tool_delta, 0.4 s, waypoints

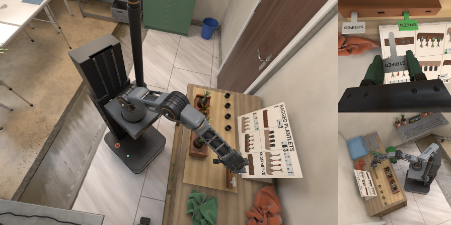R 458 794 142, 60 80 4, -6 -1 100, 45. Base. Camera 965, 10 88 47, 99 -11 0

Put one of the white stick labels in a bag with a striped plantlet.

R468584463459499446491 B500500500
